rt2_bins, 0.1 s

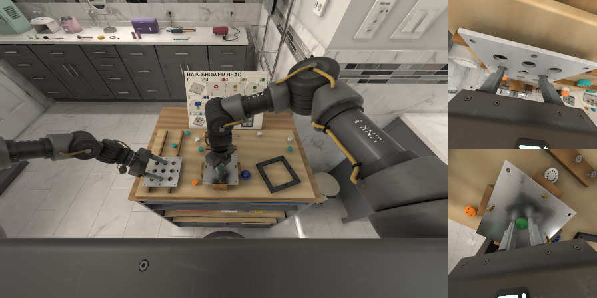R 441 15 73, 0 0 -100, 70 -71 0, 24. L 439 279 42, 0 -71 -70, 100 0 0, 72. Base. Head 0 54. Camera 123 0 646, 58 0 -81, 0 -100 0

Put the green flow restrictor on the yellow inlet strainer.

0 128 128 128 128 128 128 175 128 128 128 128 128 128 181 128 128 128 128 128
